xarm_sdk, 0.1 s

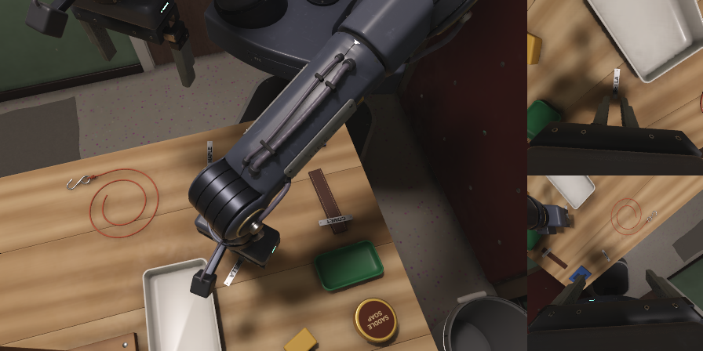R 469 -104 257, 0 0 -100, 0 -100 0, 110. L 602 75 31, -1 0 -100, -13 -99 0, 20. Camera 738 180 658, -39 -18 -90, -38 93 -2
right.set_servo_cartesian([468.5, -104.2, 257.5, 180.0, 0.1, 0.0])
right.set_gripper_position(850)
left.set_servo_cartesian([601.9, 74.6, 30.6, 179.9, 0.4, -7.2])
left.set_gripper_position(152)

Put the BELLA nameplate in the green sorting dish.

right.set_servo_cartesian([468.7, -104.1, 257.4, 180.0, 0.1, 0.0])
left.set_servo_cartesian([602.5, 74.3, 26.6, 179.9, 0.4, -7.2])
